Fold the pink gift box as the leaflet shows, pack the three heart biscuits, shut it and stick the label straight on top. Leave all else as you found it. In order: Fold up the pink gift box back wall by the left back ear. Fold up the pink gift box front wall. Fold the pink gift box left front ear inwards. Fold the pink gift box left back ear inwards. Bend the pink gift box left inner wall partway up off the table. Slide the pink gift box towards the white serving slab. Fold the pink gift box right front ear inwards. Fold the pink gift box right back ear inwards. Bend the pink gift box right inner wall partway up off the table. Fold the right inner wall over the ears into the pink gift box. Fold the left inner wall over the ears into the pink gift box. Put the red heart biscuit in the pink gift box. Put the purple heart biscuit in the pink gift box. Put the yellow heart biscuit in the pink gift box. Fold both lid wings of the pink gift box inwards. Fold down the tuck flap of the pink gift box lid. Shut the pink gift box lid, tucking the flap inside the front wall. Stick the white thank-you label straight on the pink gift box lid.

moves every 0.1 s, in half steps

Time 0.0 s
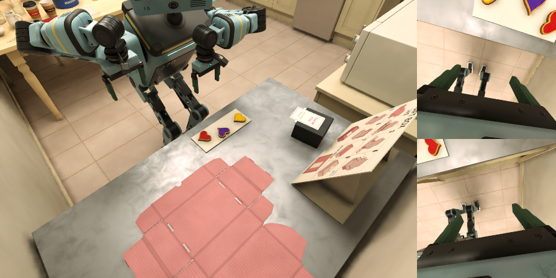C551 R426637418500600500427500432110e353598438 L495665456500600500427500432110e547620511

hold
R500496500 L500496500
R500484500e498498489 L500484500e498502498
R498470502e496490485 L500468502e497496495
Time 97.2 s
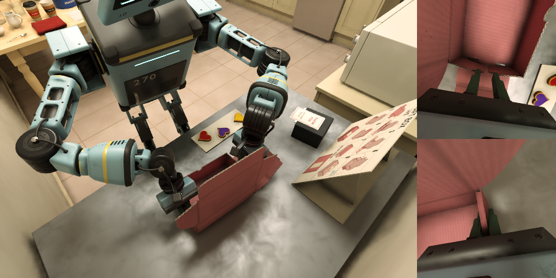C551 R481684313531583454418500443010e388625342 L526676359489599492443501582026e555627436

hold
hold
R504522504501498499506
R504542504
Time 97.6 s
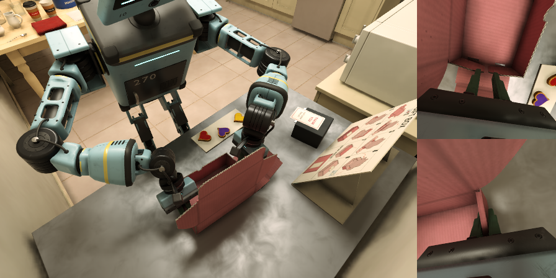C551 R481685313531583454418500443009e389626342 L526676359489599491443501582026e555627436

R503540503e506516503
R502538504e504510501
R503538503
R503538503
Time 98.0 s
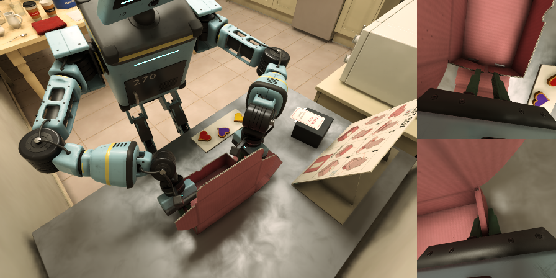C551 R481687313531584455418500443010e389626342 L526676359489599491443501582026e555627436

hold
R501536501499498499510
R501526501497500500500
R500516500496500502527
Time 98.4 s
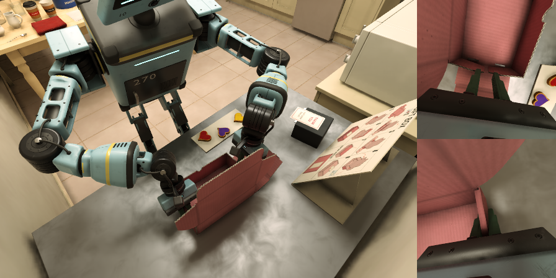C551 R481687313531584455418500443009e389626342 L526676359489599491443501582027e555627436

R499506499493502504500
R496502496489504509531 L501506499
R496510493486506512500 L501486499
R494522494486506515518 L503460500500498500496
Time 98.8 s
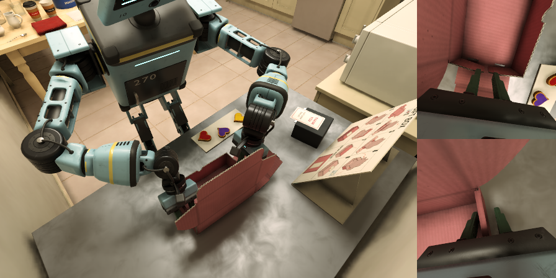C551 R480687313525583451417492445040e391626342 L526675359489599492443500582027e555627436

R494530494488506513500 L511444505496486504500
R494534494489506512504 L522446512493472510496
R493534496489506512500 L534464516488456516500
R496534496489506509500 L543482519485446519496e546508568
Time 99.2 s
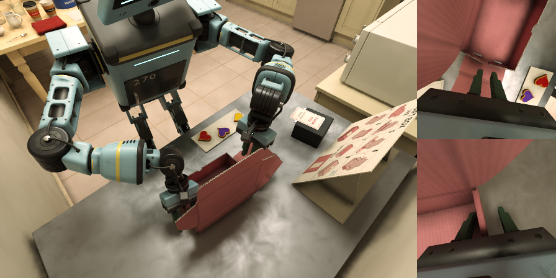C551 R478687312517582446417482448050e395626342 L530664362485597483427501569018e561624443

R496532496490506507500 L547492523485440522500e544512575
R497532497492504503496 L549492521484438523496e540514580
R503524500500500494500 L549492521482440522500
R506516503507498484496e480504498 L549492521484440520497
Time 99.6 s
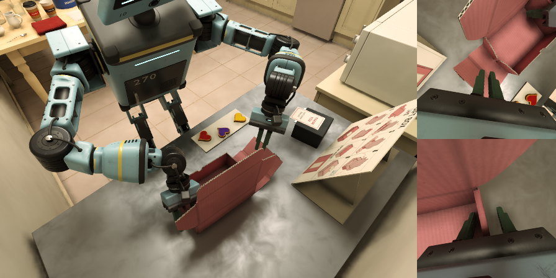C551 R479687312516583446417482448046e395626342 L540661368482591462405494529010e570627460

R510510504508494480500e472504498 L550490523484440520500
R511506505508494480496 L552490524484440520497
R507508504507496484500 L550492523485440522500
R506508503504496490496 L549500521485442522500
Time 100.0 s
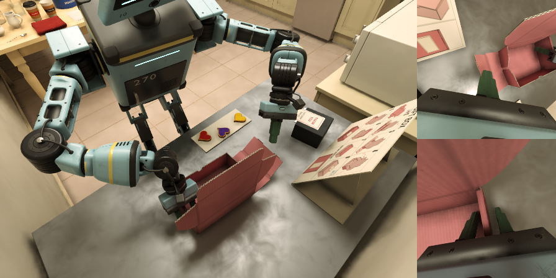C551 R481687313529583453417497444039e390626342 L551659373491583445403479485000e574630476

R501508501503498494500 L549512516485446519500
R500508500500500497496 L544528506488454516500
L531552491492470512500
R499508499499500499496 L518568478496486504500
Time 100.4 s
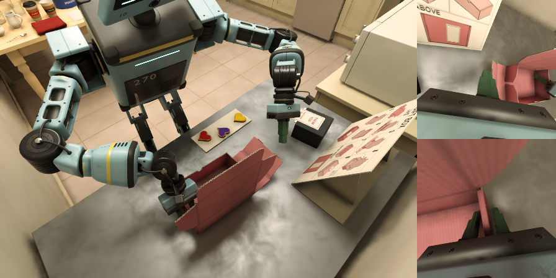C551 R481687314531584455418500443031e389626342 L560665374501576436416466458000e574634484

L511570474499494501500e493524485
R499508499499500499496 L506560476
L502534486
R499508499499500499496
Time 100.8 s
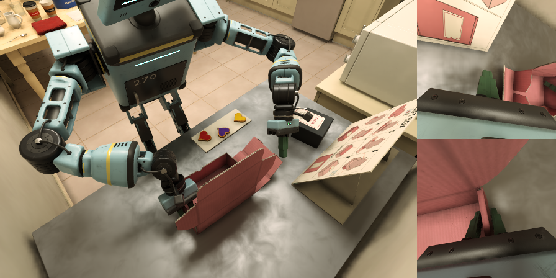C551 R481687314531583455418500443023e389626342 L562677370502576435418465456000e572638481

hold
R499508499499500499496
hold
R499508499500500500496
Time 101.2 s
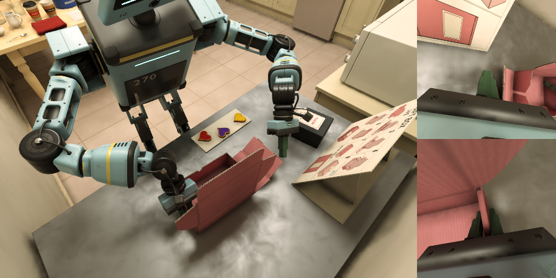C551 R481687314531583454418500443015e389626342 L562677370502576435418465456000e572638481

hold
R500510500499498499497
hold
R500510500499500499497
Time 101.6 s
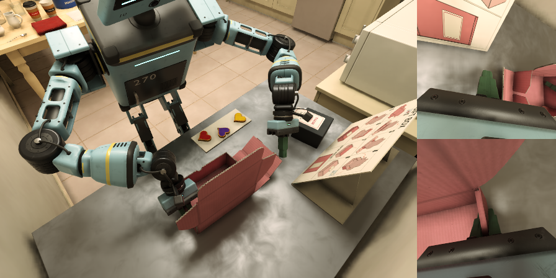C551 R481687314532583455418500443009e389626342 L562677370502576435418465456000e572638481

L499502499
L496502499
L477494486500498500500
L457486470
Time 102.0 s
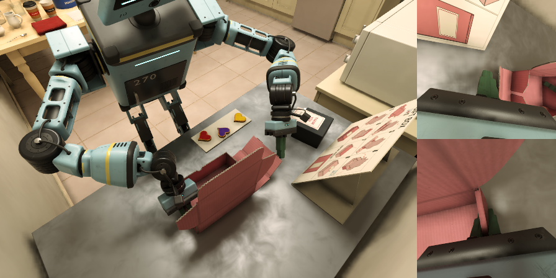C551 R481687314532583455418500443009e389626342 L558676368503576435418465455000e572639479

L445470462504498496500
L445456462508498488500
L445454462510496487500
L444460460511494486520
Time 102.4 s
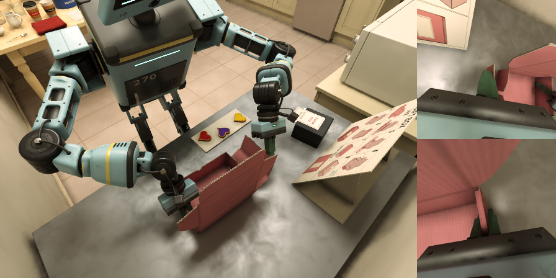C551 R481687314532583455418500443009e389626342 L546667360511579440417474451000e569637465

L442474459512494484500e471476414
L444486460512494484540e465478417
L450502463512494484500e460486423
L452516466511496486528
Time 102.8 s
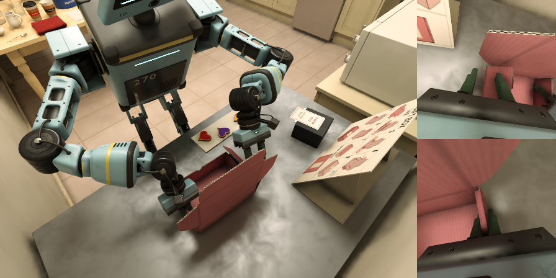C551 R481687314532583455418500443009e389626342 L535665351523582448417488445047e561633446

L460522473510496487500
L471528481508496488500
L481530488508498491500
L488530492507498493500
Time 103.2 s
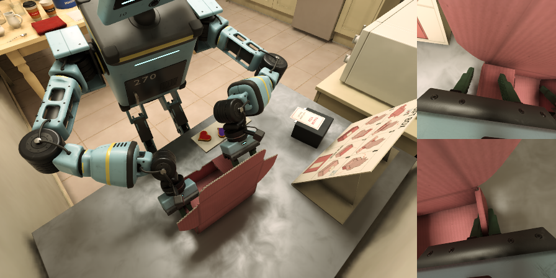C551 R481687314532583455418500443009e389626342 L529670348531583453418499442055e554634437

L493534496
L497536497
L500536500
L503536500501500501496
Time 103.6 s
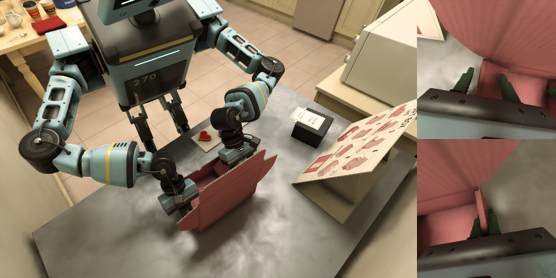C551 R481687314532583455418500443009e389626342 L528677347533583454418500442055e552637436

L507536504e503510506
L513534507501500499496
L513532507
L511528505500500500496
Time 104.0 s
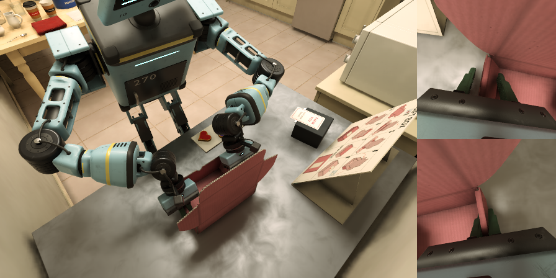C551 R481687314532583455418500443009e389626342 L530683348533583454418500442044e553639437

L507524504
L504520501500500500496
L503514500
L506510500503500500496
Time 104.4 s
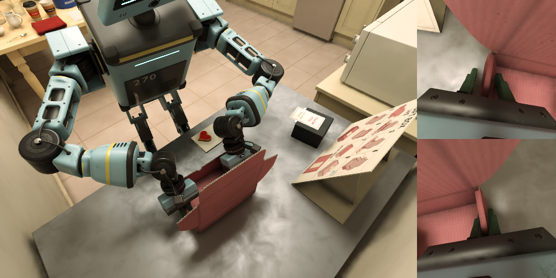C551 R481687314532583455418501443009e389626342 L530686348532582453418499443038e553641439

L506508500
L507506501501498499496
hold
L507506501501498499496
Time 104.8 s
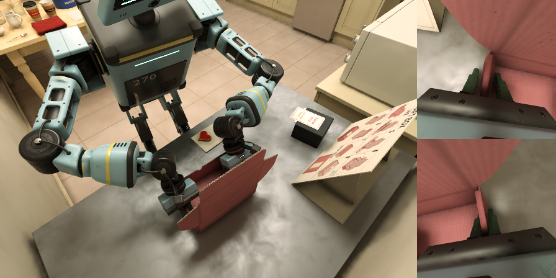C551 R482687314532583455418501443009e389626342 L529686348532583453418499443032e553641438

hold
L510506501503500497496
hold
R496510496 L511506503503498497496
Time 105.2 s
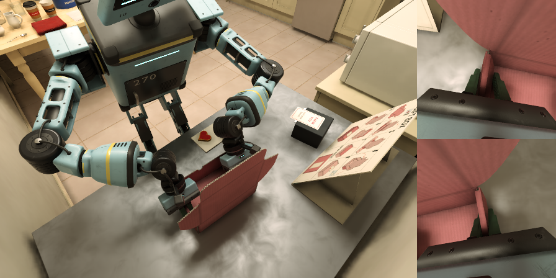C551 R482687314532583455418501443009e389627342 L529686348531583453418499443027e553641438

hold
L511506503503498497496
hold
L511506503503498497496
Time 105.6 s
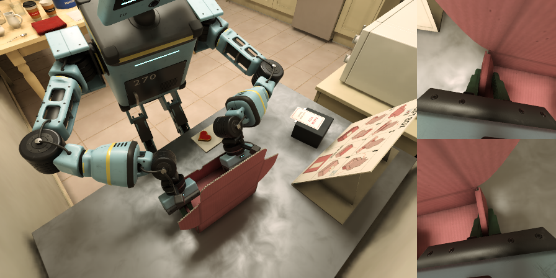C551 R482687314532583455418501443009e389627342 L529686348531583453418499443026e552641438

hold
L511506503503498497506
hold
hold
